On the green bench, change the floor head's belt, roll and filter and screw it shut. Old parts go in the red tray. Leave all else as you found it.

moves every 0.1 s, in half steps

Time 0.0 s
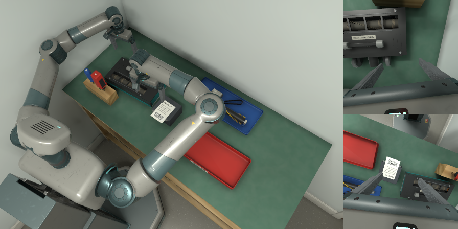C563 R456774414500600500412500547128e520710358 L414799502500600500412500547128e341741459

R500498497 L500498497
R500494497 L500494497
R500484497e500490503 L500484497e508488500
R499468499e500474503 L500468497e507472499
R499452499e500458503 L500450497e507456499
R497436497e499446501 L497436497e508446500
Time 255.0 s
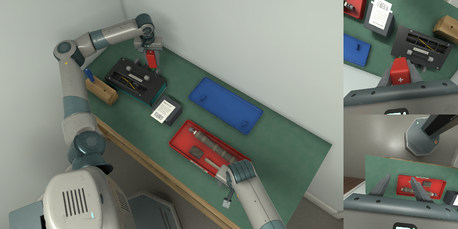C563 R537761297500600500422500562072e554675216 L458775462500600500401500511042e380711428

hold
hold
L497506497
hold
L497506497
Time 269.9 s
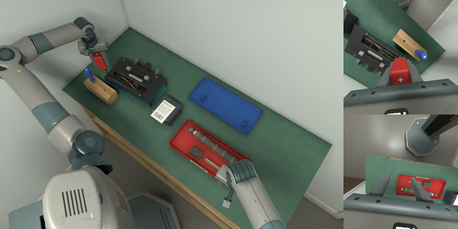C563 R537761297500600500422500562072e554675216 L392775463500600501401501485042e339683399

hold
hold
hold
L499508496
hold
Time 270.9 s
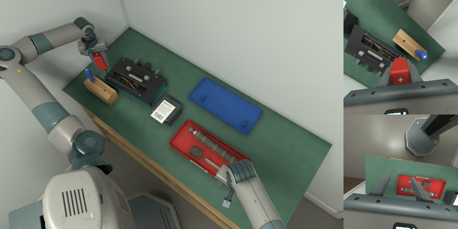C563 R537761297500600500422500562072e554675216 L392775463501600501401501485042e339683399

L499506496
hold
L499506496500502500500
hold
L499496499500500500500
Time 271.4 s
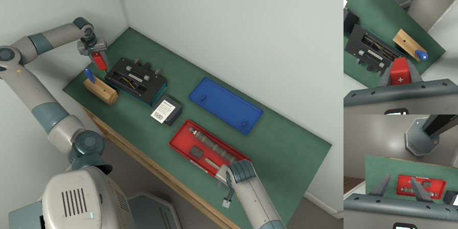C563 R537761297500600500422500562072e554675216 L391776463501600501401502484042e339683399

hold
hold
hold
hold
hold
L500496497501494499500
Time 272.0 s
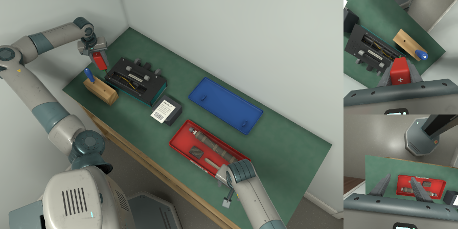C563 R537761298500600500422500562072e554675216 L391776463501600501401501484042e339683399

L500494497501488499500
L500488497500486500500
L500482497500488500500
L500478497
L499476496
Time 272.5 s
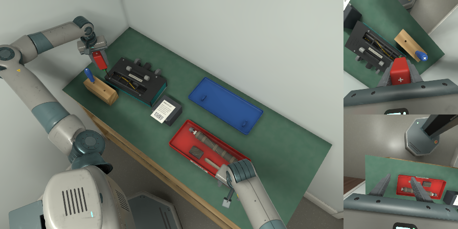C563 R537761298500600500422500562072e554675216 L392774463501600501403501476042e339682399

L497468491501506499500
L495460483501516499500
L489462463500542500500
L485468442501570501500
L481480423500592503500
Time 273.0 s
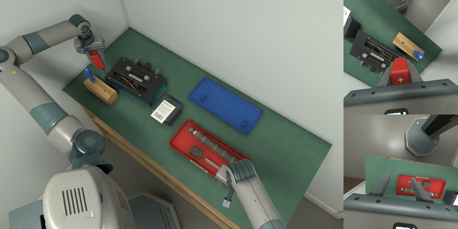C563 R537761298500600500422500562072e554675216 L390768459501600501400501495042e336680394

L480488416500604503500
L481494421499598501500e460510456
L482500430499586501500
L486508449499562501500
L492514466499540501500
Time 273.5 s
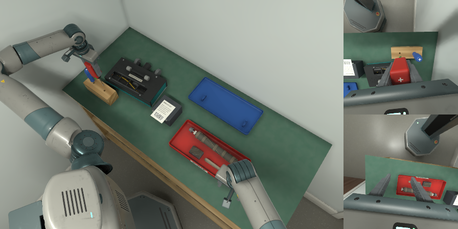C563 R537761297500600500422500562072e554675216 L387768444500600501416500555042e328681385

L496512482
L499506490
hold
hold
hold
L499506496
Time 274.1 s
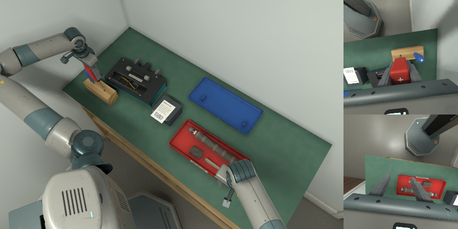C563 R537761298500600500422500562072e554675216 L387770442500600500421500562042e327681384

L499518496
L500526497
L500530497
L499534499
L497544497
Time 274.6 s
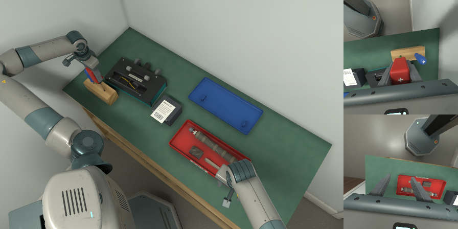C563 R537761298500600500422500562072e554675216 L387775442500600500421500562042e328683386

L500556497
L499566496e505528520
L500560497
L500546497
L497526497
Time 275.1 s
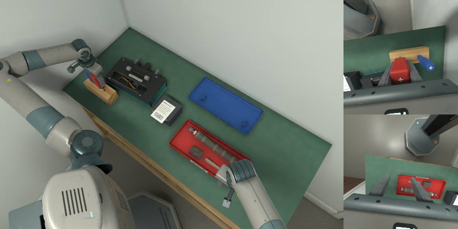C563 R537761298500600500422500562072e554675216 L387788442500600500421500562042e329687389

hold
hold
hold
hold
L499498496500500500528
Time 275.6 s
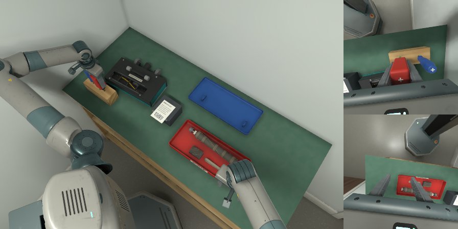C563 R537761297500600500422500562072e554675216 L387789442500600501421500562042e329688389

hold
hold
hold
L499488499
L499472499
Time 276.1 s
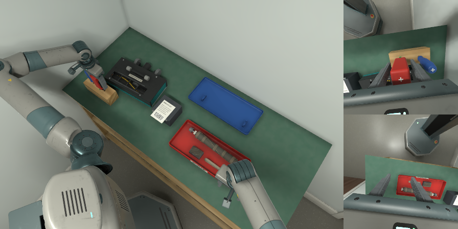C563 R537761298500600500422500562072e554675216 L387789442500600500421500562070e329688389

L499446499
L499422496
L500404497
L500396497e495474480
L499396499e496476482
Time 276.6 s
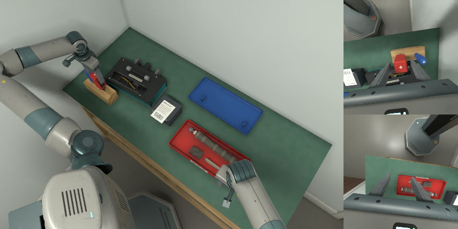C563 R537761297500600500422500562072e554675216 L387773442500600501421500562070e328683385

L497400497e497478483
L497414497
L499432496
L500454497
hold
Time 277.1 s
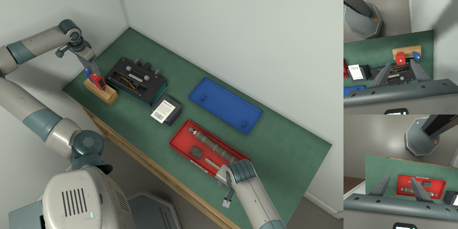C563 R537761297500600500422500562072e554675216 L387758442500600501421500562070e327678382

hold
hold
hold
hold
hold
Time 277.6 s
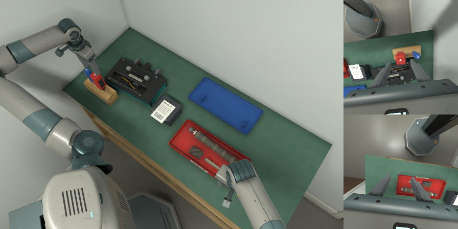C563 R537761298500600500422500562072e554675216 L387758442500600500421500562070e327678382

hold
hold
hold
hold
hold
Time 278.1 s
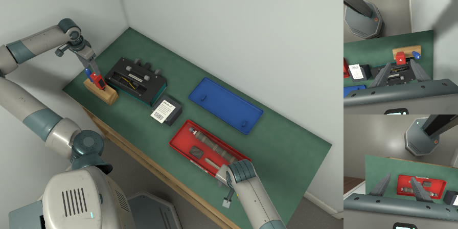C563 R537761298500600500422500562072e554675216 L387758442500600500421500562070e327678382

done
